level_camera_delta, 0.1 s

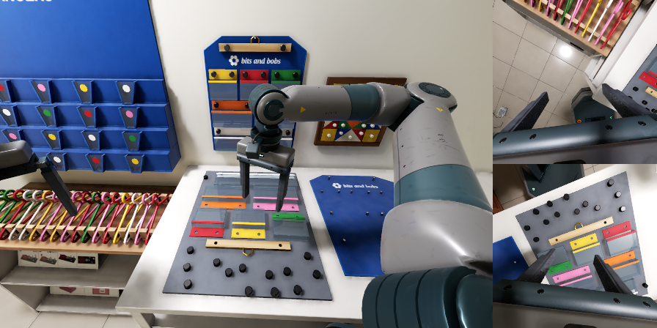R 43 376 401, -1 100 0, -86 0 51, 91. L -446 326 273, 0 100 0, 82 0 57, 128. Base. Head -35 33. Camera 1344, 0 55 84, 100 0 0

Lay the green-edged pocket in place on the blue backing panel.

R534533506500552499500 L500500500500500500500 B500500500 E501500
